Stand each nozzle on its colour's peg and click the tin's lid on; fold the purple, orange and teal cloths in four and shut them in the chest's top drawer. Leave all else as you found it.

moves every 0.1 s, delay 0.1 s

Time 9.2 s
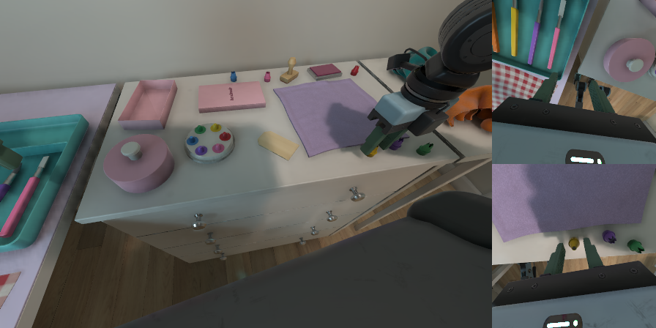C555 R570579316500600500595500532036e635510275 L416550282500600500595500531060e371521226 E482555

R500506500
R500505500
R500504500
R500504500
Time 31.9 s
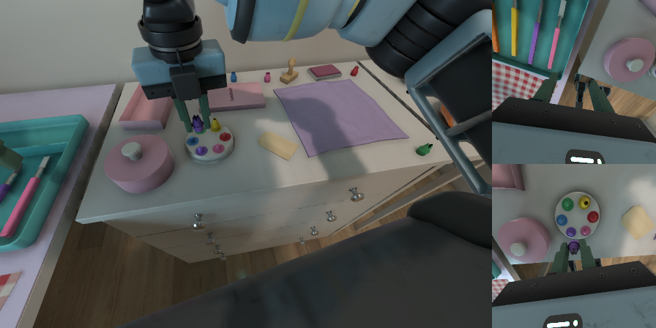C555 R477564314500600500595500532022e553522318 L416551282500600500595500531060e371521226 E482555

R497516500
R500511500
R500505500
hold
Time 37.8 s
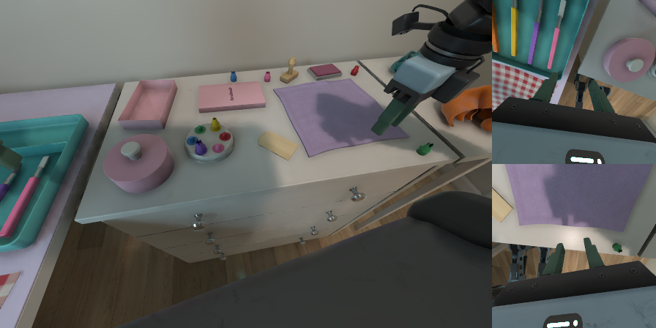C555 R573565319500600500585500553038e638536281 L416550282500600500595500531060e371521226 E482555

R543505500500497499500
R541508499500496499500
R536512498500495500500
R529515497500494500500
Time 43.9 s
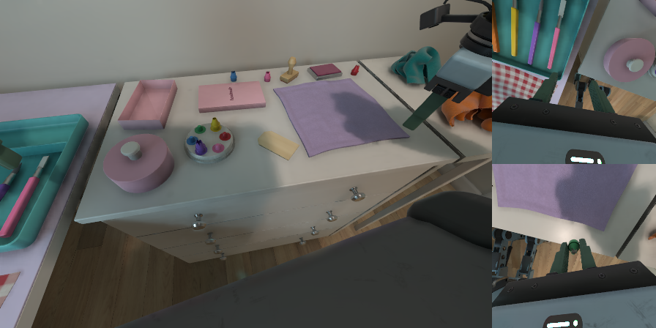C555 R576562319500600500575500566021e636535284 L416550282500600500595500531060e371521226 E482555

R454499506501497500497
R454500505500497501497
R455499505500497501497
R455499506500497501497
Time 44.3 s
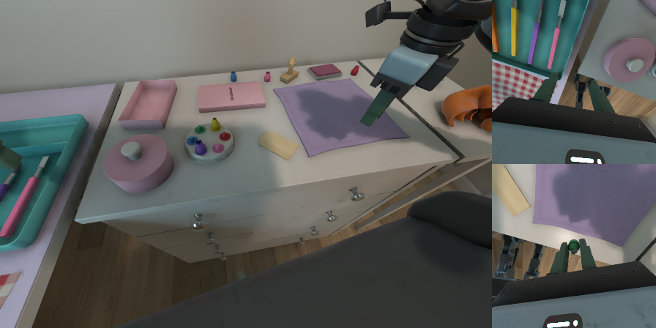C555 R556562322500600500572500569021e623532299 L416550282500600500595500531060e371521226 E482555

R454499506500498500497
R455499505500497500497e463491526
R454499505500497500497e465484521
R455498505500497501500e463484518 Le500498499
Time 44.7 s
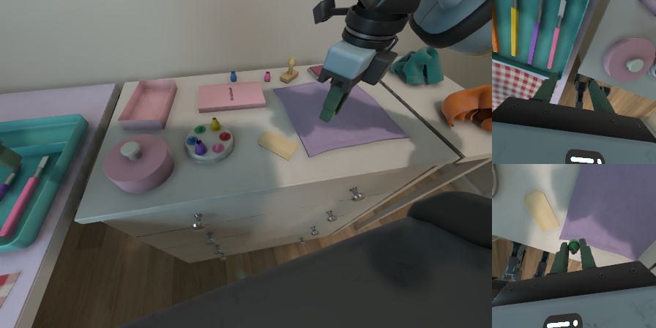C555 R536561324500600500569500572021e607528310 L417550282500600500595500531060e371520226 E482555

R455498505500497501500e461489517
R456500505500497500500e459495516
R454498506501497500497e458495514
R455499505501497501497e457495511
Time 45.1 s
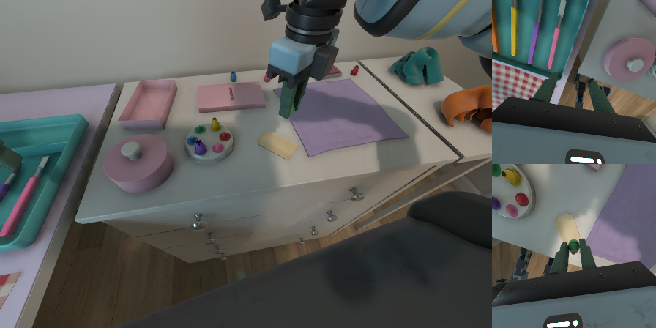C555 R517561326501600500566500575021e589524317 L416550282500600500595500531060e371521226 E482555

R455499505500497501497e458494508
R455499505500497501497
R455499505500497500497
R455499505500497500497
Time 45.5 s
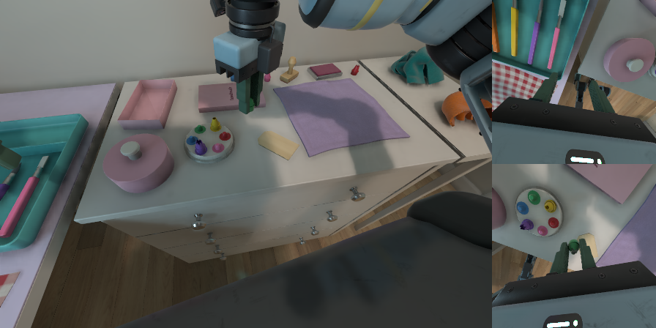C555 R497560328500600500562500578021e570522319 L417550282500600500595500531060e371520226 E482555

R455499506500497500497
R456500506501497501497
R463505504501498501497
R477514503501499500497
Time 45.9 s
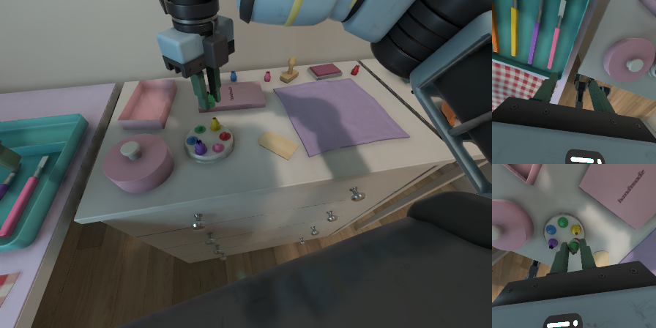C555 R478560330500600500559500581021e551522318 L417550282500600500595500531060e371520226 E482555

R488519502500499500497e491505499
R496519501500500501497e500505501
R500513500e501506502
R501506500500500500497
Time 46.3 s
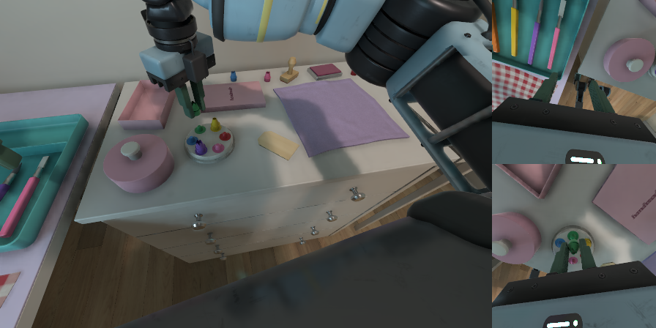C555 R473568330500600500559500581021e549525318 L416550282500600500595500531060e371521226 E482555

R500501500500500500497
R500500500500500500497
R500500500500500500497
R500501500500500500497
R500502499500500500497
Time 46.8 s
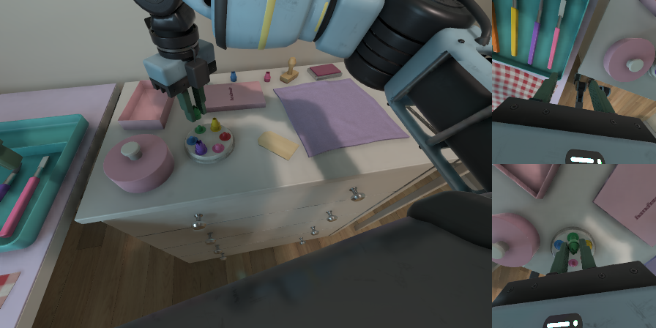C555 R473569330500600500559500581021e549526318 L416550282500600500595500531060e371521226 E482555

R500504499500500500497
R500505499500500500497
R500506499500499500497
R500506499500499500497
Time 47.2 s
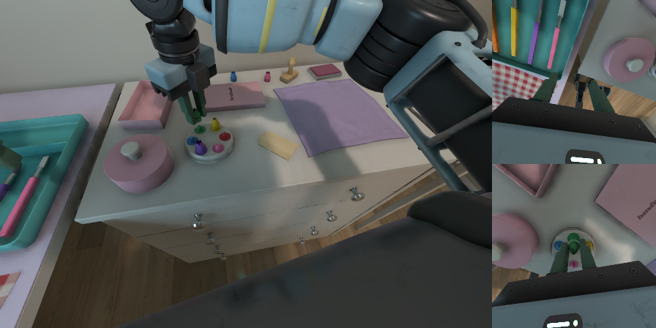C555 R473571330500600500558500581021e549527318 L416550282500600500595500531060e371521226 E482555

R500506500500500500497
R500506500500500500497
R500506500500500500497
R500505500500500500497
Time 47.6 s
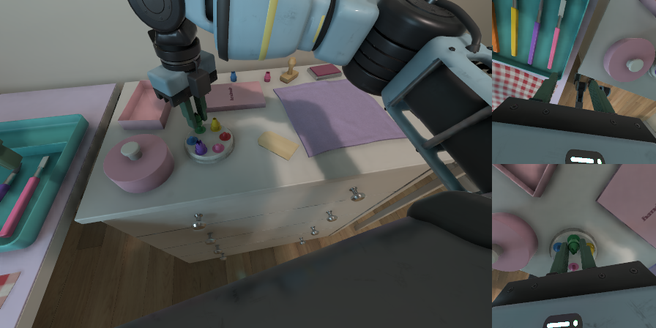C555 R473573330500600500558500582021e549528319 L416550282500600500595500531060e371521226 E482555

R500505500500500500497
R500506500500500500497
R500506500500500500497
R500506500500500500497
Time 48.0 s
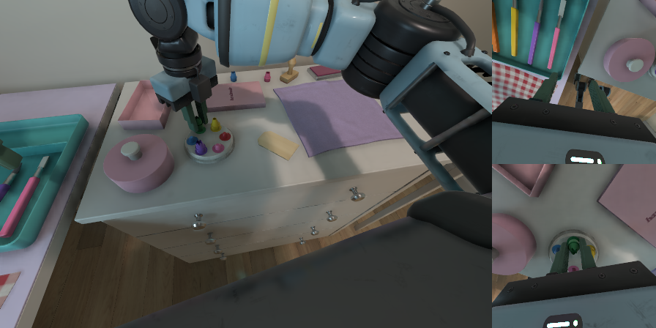C555 R473576330500600500558500582021e550530319 L416550282500600500595500531060e371521226 E482555

R500505500500500500497
R500505500500500500497
R500504500500500500497
R500500500
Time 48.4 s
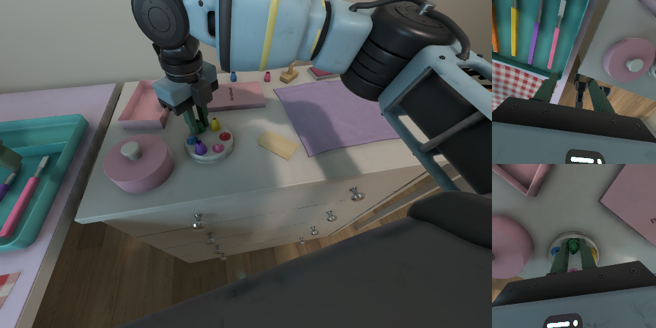C555 R473577330500600500558500582021e550531319 L416550282500600500595500531060e371521226 E482555

hold
R500500500500500500497
R500500500500500500497
R500500500500500500497
R500500500500500500497
R500500500500500500508
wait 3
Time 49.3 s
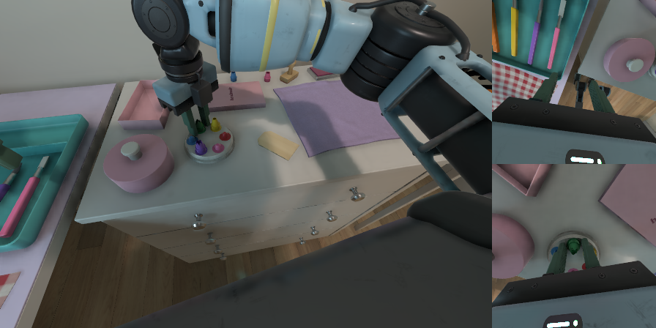C555 R473577330500600500558500582029e550531319 L416550282500600500595500531060e371521226 E482555

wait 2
R500490500
R500479500
R502470501
R505469504500501500509
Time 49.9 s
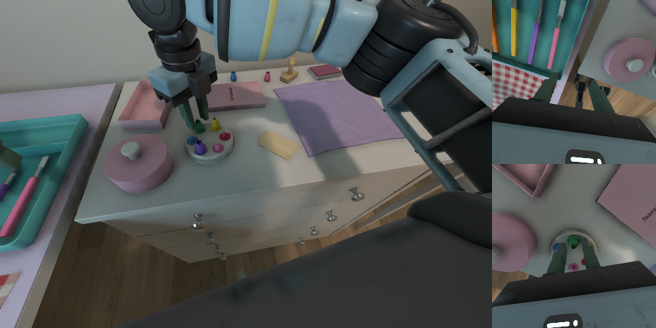C555 R473570330500600500558500582029e549527318 L416550282500600500595500531060e371521226 E482555

R511475513501503501500
R518486521501506501500
R525495528502507502500e522496503
R527499531502508502500
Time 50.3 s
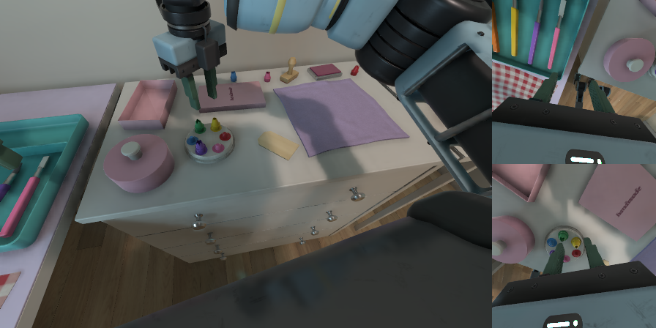C555 R480563338498600502564500577038e555524319 L416550282500600500595500531060e371521226 E482555

R528500531502508502500
R528501531502508502500
R528501532503508502500
R528500532503508502500
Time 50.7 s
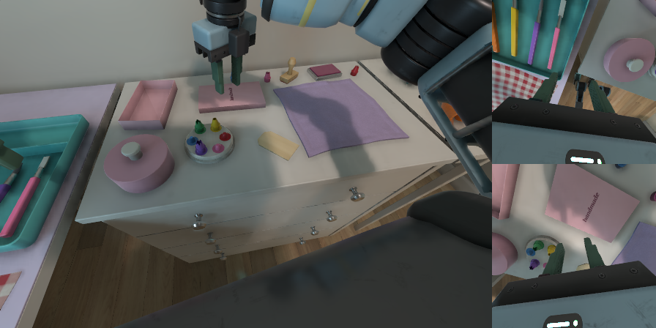C555 R492563352495600506573500569038e565525320 L416551282500600500595500531060e371521226 E482555

R528500532503508502500e518500500
R528500532502508502500e516499499
R528500532502508501500e512499499
R528500531503508501500
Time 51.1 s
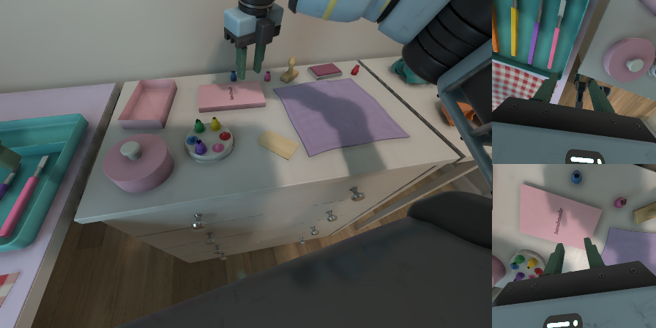C555 R504563366493599510580500560038e572525320 L416550282500600500595500531060e371521226 E482555

R528501531503508502500
R527501532502507502500
R523505531502507502500
R517510529502506501500
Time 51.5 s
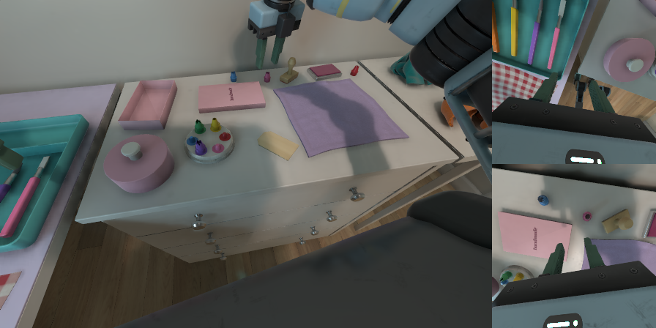C555 R516564380492599513586500550038e574527320 L416551282500600500595500531060e371521226 E482555

R509516525502504501500
R500520520
R497518515
R497513510
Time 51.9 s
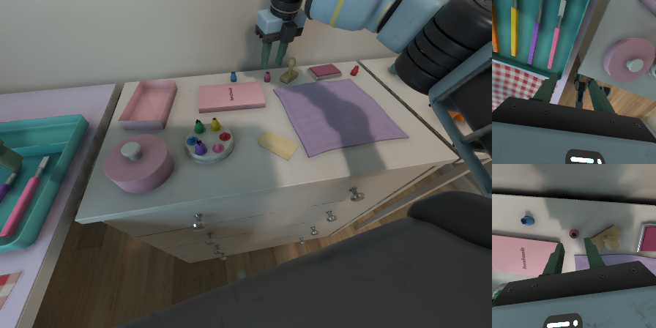C555 R517571389491598515588500547038e569530321 L416551282500600500595500531060e371521226 E482555

R498507505
hold
R500500500
hold
hold
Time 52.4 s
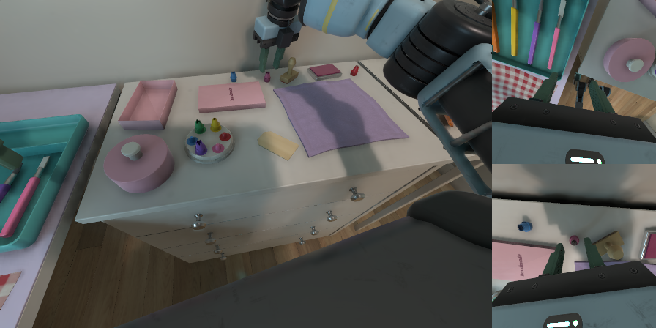C555 R517573390491598515588500547038e568531321 L416551282500600500595500531060e371521226 E482555

R500502500
R499505500
R499506501
R500506501
R500506500
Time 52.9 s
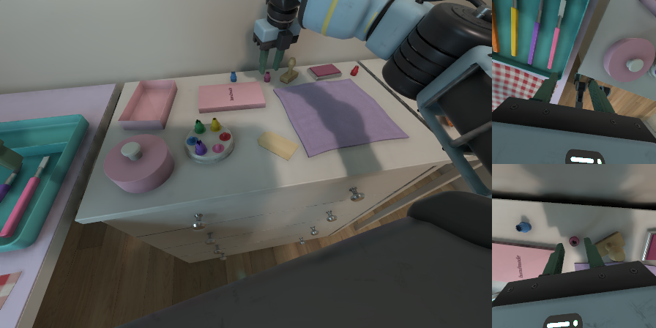C555 R517575390491598515588500547038e568532321 L416551282500600500595500531060e371521226 E482555

R500506500
R499505501500499499500
R499505501
R499506500
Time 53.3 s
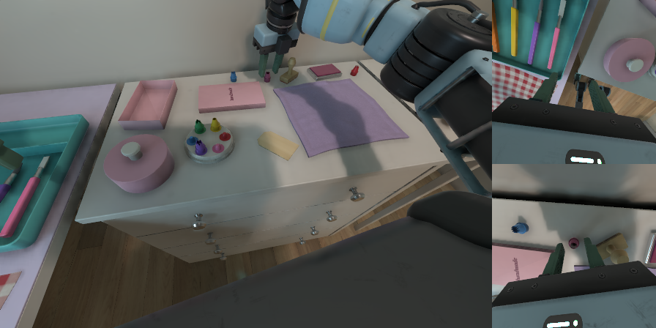C555 R516577390492599515588500548038e567533321 L416551282500600500595500531060e371521226 E482555

R500506500
R500506500
R500506500
R500505500
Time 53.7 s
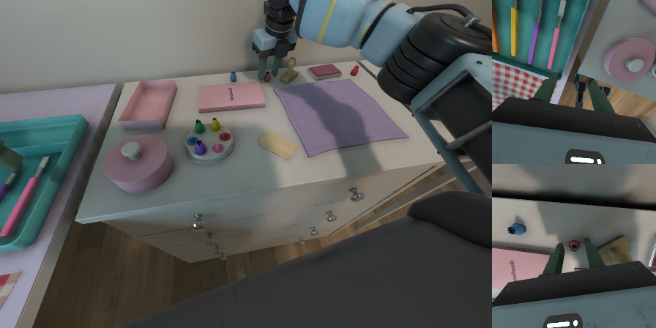C555 R516580390492599515588499548038e568535321 L416551282500600500595500531060e371521226 E482555

R500504500
R500503500
R500502501
Re498497501
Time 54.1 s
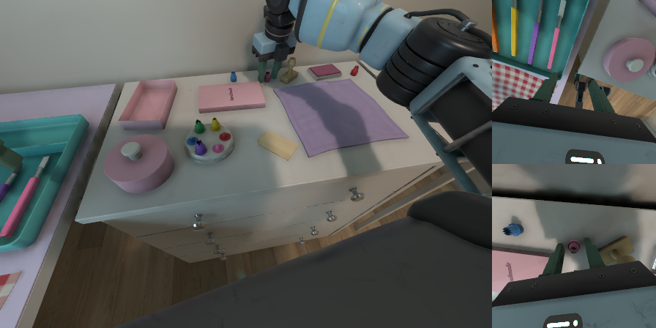C555 R516582390492599515588500548038e568536321 L416551282500600500595500531060e371521226 E482555

R499500500
hold
hold
R501500500499500500497
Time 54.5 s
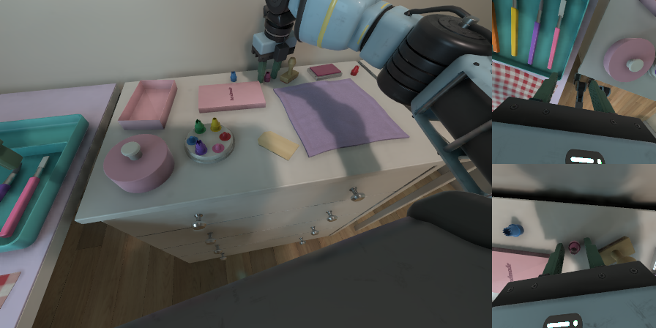C555 R516581390492598515588500548038e568535321 L416550282500600500595500531060e371521226 E482555

R500500500499500500497
hold
hold
hold
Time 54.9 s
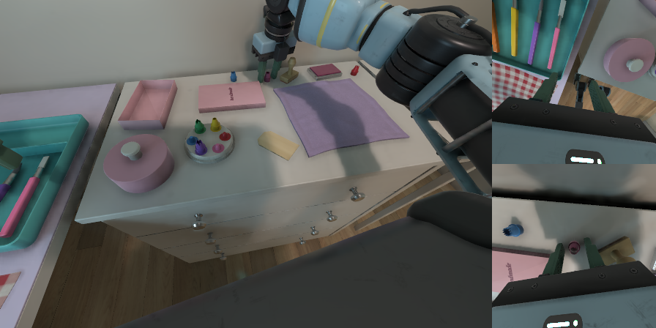C555 R516581390492599514588500548036e567535321 L416550282500600500595500531060e371521226 E482555

R500500500500500500497
hold
R500500500500500500497
hold
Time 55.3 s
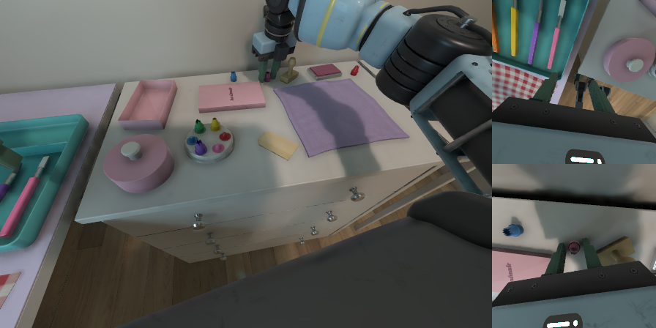C555 R516581390492599514588500548029e567535321 L416550282500600500595500531060e371521226 E482555

R500500500500500500497
hold
R500500500500500500497
hold
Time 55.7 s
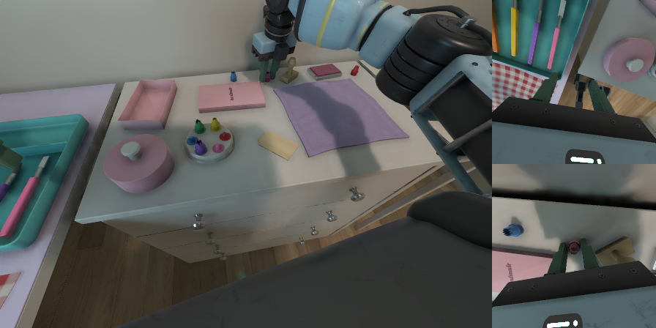C555 R516581390492599515588500548023e567535321 L416550282500600500595500531060e371521226 E482555

R500500500500500500497
hold
R500500500500500500497
hold
R500500500500500500497
R500500500500500500497
R500500500500500500497
R500500500500500500497
R500500500500500500497
R500500500500500500497
R500497499500500500497
R501489498500500500497
R501478498500500500497
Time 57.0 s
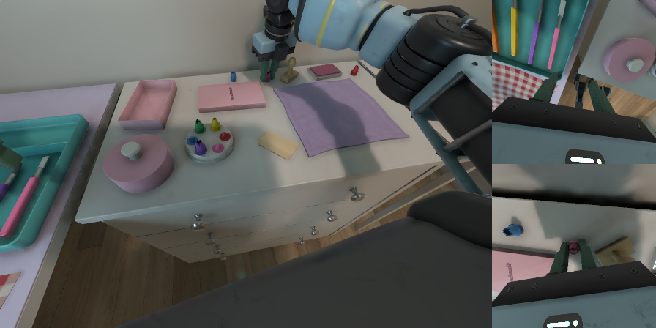C555 R516581390492599514588500548022e567534321 L416550282500600500595500531060e371521226 E482555

R501468496500500500497
R499464492500500500497
R496469486500498500497
R492477479500496500497e512487497
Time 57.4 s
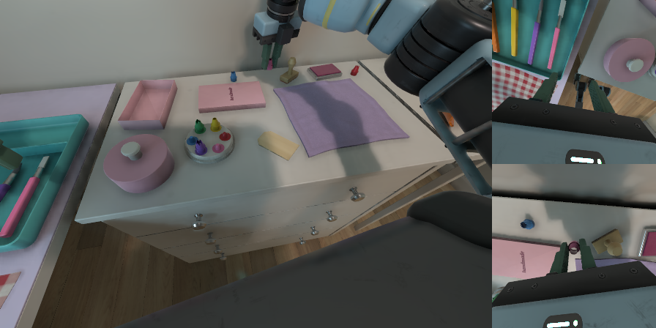C555 R516567388492599515588500548022e568528320 L416550282500600500595500531060e371521226 E482555

R488487471500495500500
R485494465500494500500
R483499462499493500497
R483498461500493500497
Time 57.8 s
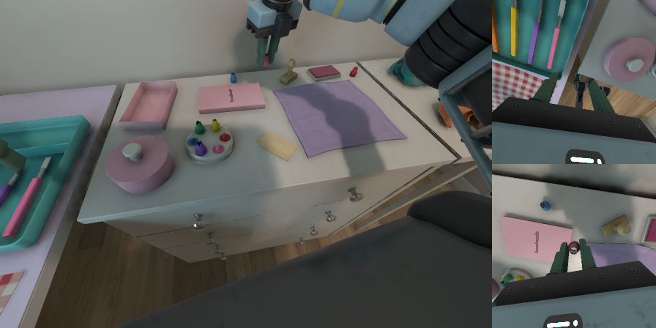C555 R511563375491599515583499555022e575527320 L416552283500600500595500531060e370521226 E482555

R482498460500493500497e510497498
R483498461499493500497
R482498461499493500497
R482498461500493501497
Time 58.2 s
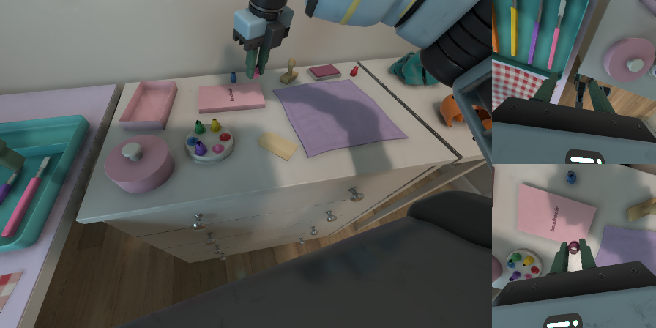C555 R503562358490599513577499564022e578526319 L416551282500600500595500531060e371521226 E482555

R482498461500493501497
R482498462499493500497
R482498461499493500497
R482498461500493500497e491495501
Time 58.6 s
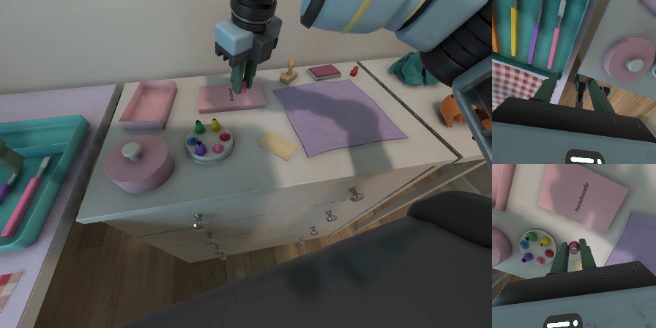C555 R496561341488598512570500571022e576526319 L416551282500600500595500531060e371521226 E482555

R483498462500493500497e489494500
R483499462500493500497e488495500
R483500463499493500497e487495500
R485505467499493500497
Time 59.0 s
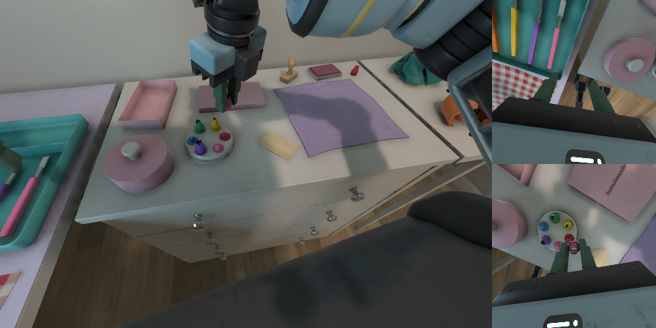C555 R489560324487598511562499578022e571522319 L416550282500600500595500531060e371521226 E482555

R490513479500496500497
R495520490
R499520498500500501497
R500516500499500501497
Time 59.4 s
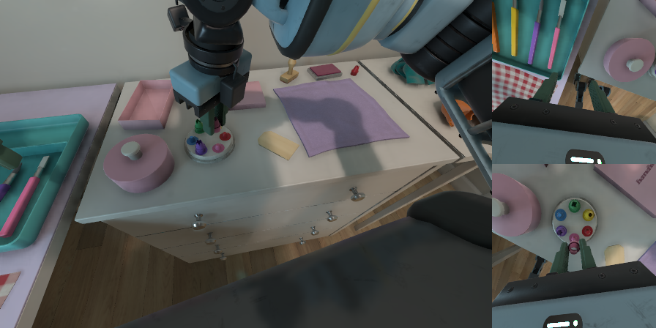C555 R485566316486598511558500581022e569525320 L416550282500600500595500531060e371521226 E482555

R500507501500500500500
R500502500
R500500499500500500497
R500500500500500500497
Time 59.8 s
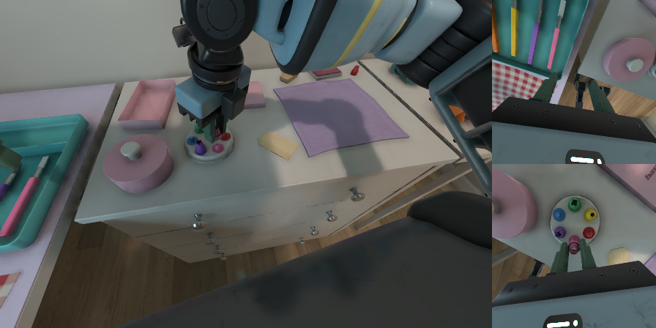C555 R485569316486598511558500581022e569527320 L416550282500600500595500531060e371521226 E482555

R500500500500500500497
R500502500500500500497
R500505500500500500497
R500506500500500500497
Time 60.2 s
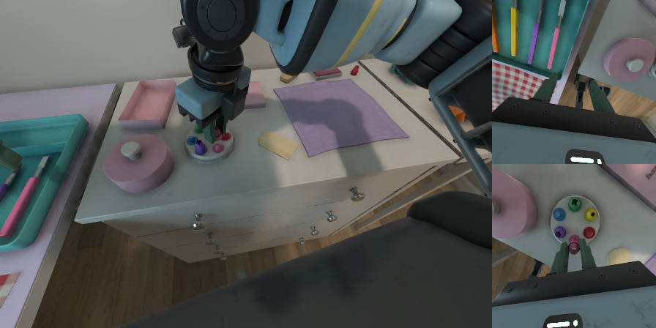C555 R485569316486598510558500581022e569527320 L416550282500600500595500531060e371521226 E482555

R500505500500500500497
R500505500500500500497
R500506500500500500497
R500506500499500500497
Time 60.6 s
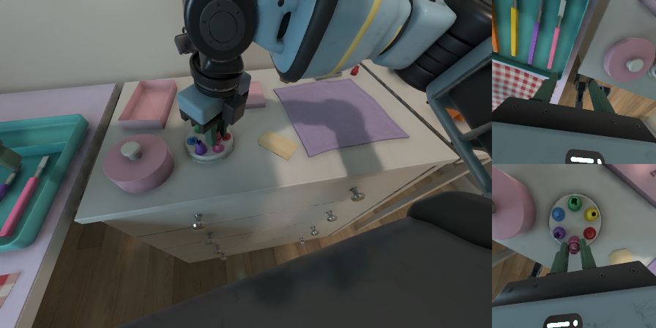C555 R485572316486598510558500581022e569529320 L416550282500600500595500531060e371521226 E482555

R500506500499500500497
R500506500500500500497
R500506500500500500497
R500506500500500500497
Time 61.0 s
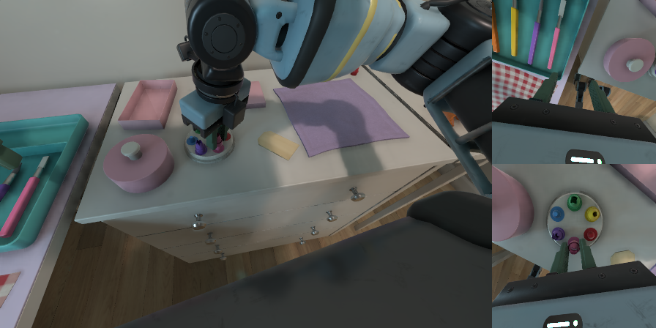C555 R485574316486598510558500581022e569530321 L416550282500600500595500531060e371521226 E482555

R500506500500500500497
R500506500500500500497
R500505500500500500497
R500504500500500500497
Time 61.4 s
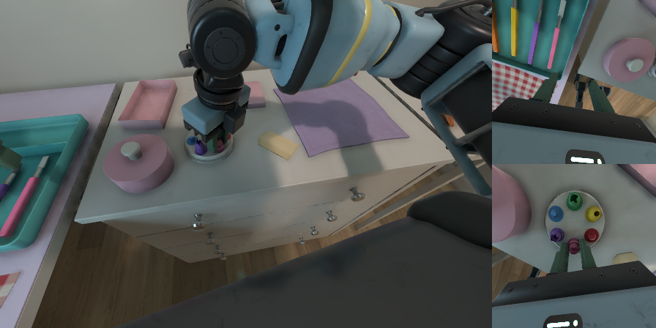C555 R485577316486598510558501581022e569532321 L416550282500600500595500531060e371521226 E482555

hold
R500500500
R500500500500500500497
R500500500500500500497
R500500500500500500497
R500500500500500500497
R500500500500500500497
R500500500500500500508
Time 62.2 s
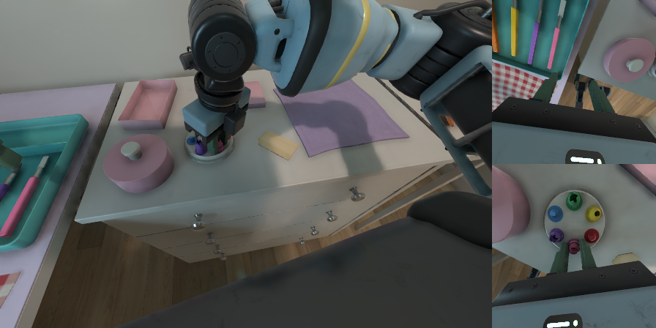C555 R485577316486598510558500581022e569532321 L416550282500600500595500531060e371521226 E482555

hold
hold
hold
R500490500
R500478500500500500508
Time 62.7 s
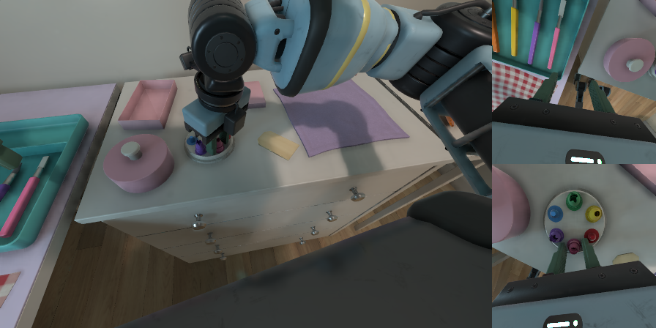C555 R485577316486598510558500581030e569531321 L416550282500600500595500531060e371521226 E482555

R500469503
R500467508
R502476520501505500500
R503487533501510500500
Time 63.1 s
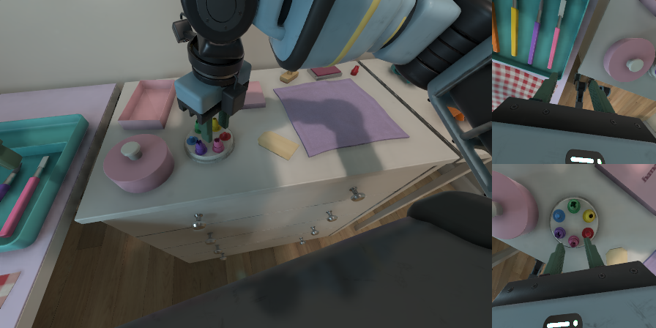C555 R485564319485598510559500581038e569525320 L416550282500600500595500531060e371521226 E482555

R505496542501512501500e504495499
R505499545502512501500e504497499
R505500546502512501500
R504501545502512501500
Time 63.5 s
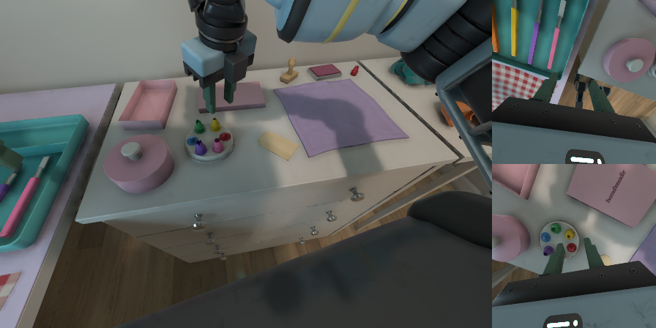C555 R487563337487598515572500569038e569525320 L416551282500600500595500531060e371521226 E482555

R504501546502512501500
R505500546502512501500
R505500546502512501500
R505500545502512501500
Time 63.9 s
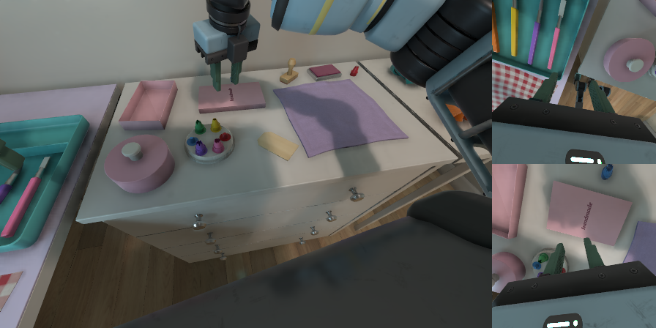C555 R489563357488598519584499555038e565526320 L416551282500600500595500531060e371521226 E482555

R505501545502512501500e483497499 Le500501500
R504502546502512501500
R503504544502512501500
R501507541502510501500
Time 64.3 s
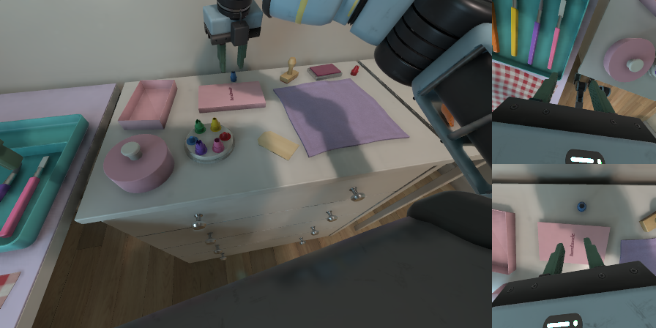C555 R490563376491597522592500539038e556525319 L416550282500600500595500531060e371520226 E482555

R498515533502506501500
R496521524501502500500
R495520517
R495514511
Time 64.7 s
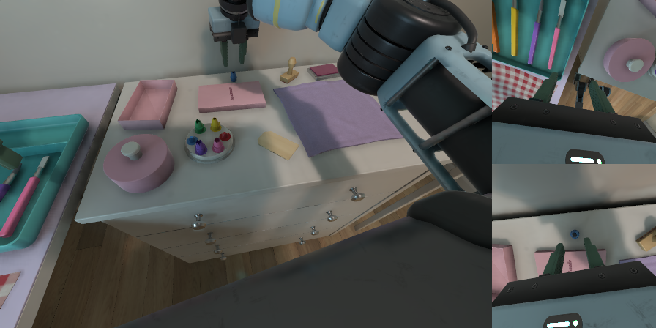C555 R490570389492597524595500532038e542529317 L416550282500600500595500531060e371520226 E482555

R498508505
hold
hold
hold
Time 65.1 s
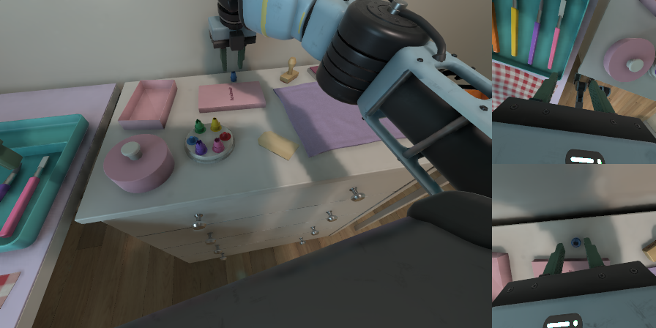C555 R489572391492597524595500532038e540530316 L416550282500600500595500531060e371520226 E482555

hold
R500502500
R500504501
R500506501
R499506500
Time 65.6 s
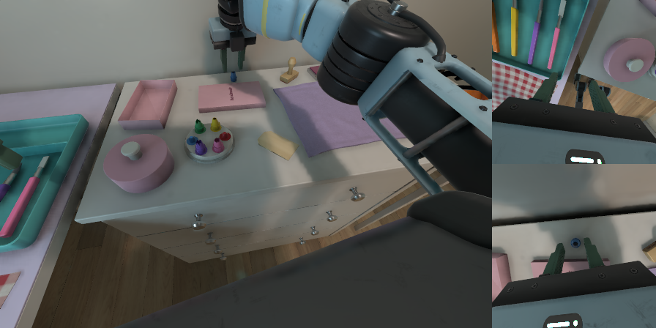C555 R489573391492597525595500532038e540530316 L416550282500600500595500531060e371520226 E482555

R500506500
R501506500
R501506500
R500506500
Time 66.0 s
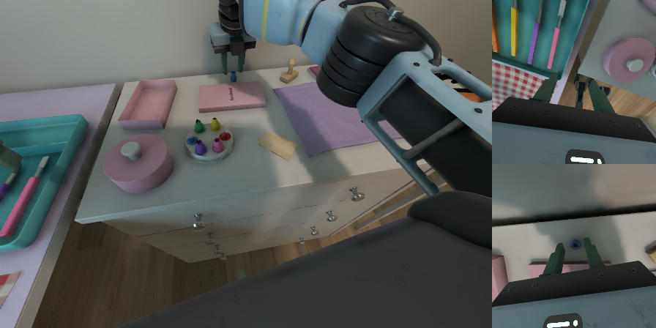C555 R489576391492597525595499532038e541532317 L416550282500600500595500531060e371520226 E482555

R500506500500501500500
R500505500
R501505500
R501506500
